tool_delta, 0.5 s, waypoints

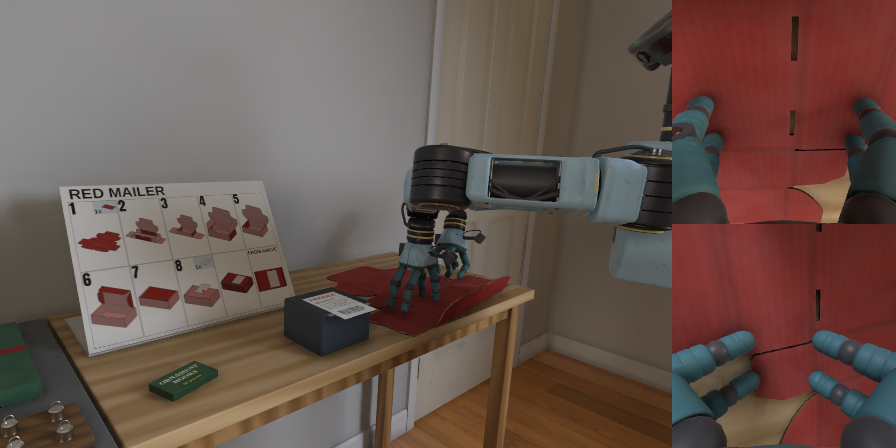R 318 350 1184, -14 92 -38, -66 -37 -66, 40, tips 19 -28 113, 19 28 112, -19 28 112, -19 -28 112. L 191 344 984, -3 100 -2, -67 -4 -74, 112, tips 18 65 131, 19 -66 131, -19 -65 131, -19 66 131. Base. Camera 361, 1 18 98, 100 -4 0

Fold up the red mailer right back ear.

R502514484500500500499t500499501i500500500m500500499r500501500 L501501510495501501489t500500500i500509503m500503501r500500500 B500500500
